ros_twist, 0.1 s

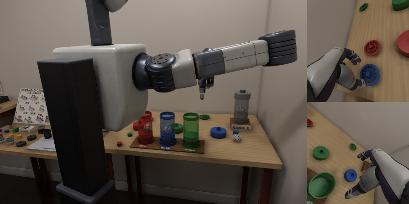R 505 -221 1094, 4 1 -100, 96 26 4, 96, tips 15 -12 123, 24 106 124, 7 107 125, -10 41 66, -22 40 60. L 641 323 902, 0 0 -100, -71 71 0, 50, tips 15 -14 125, 24 -79 126, 7 -79 125, -10 -40 66, -22 -39 60. Base. Camera -520 -517 1391, 83 47 -30, 48 -87 -5

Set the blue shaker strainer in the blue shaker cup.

right_twist: {linear: {x: 0.000, y: 0.000, z: 0.000}, angular: {x: 0.00, y: 0.00, z: 0.00}}
right_gripper: {position: 0.096}
right_thumb: {thumb_x: 0.000, thumb_y: 0.000, thumb_z: 0.000}
right_index: {index_x: 0.000, index_y: 0.000, index_z: 0.000}
right_middle: {middle_x: 0.000, middle_y: 0.000, middle_z: 0.000}
right_ring: {ring_x: 0.000, ring_y: 0.000, ring_z: 0.000}
right_little: {little_x: 0.000, little_y: 0.000, little_z: 0.000}
left_twist: {linear: {x: 0.000, y: 0.000, z: -0.069}, angular: {x: 0.00, y: 0.00, z: 0.00}}
left_gripper: {position: 0.045}
left_thumb: {thumb_x: 0.000, thumb_y: -0.037, thumb_z: 0.000}
left_index: {index_x: 0.000, index_y: 0.041, index_z: 0.000}
left_middle: {middle_x: 0.000, middle_y: 0.040, middle_z: 0.000}
left_ring: {ring_x: 0.000, ring_y: 0.000, ring_z: 0.000}
left_little: {little_x: 0.000, little_y: 0.000, little_z: 0.000}
cmd_vel: {linear: {x: 0.000, y: 0.000}, angular: {z: 0.00}}
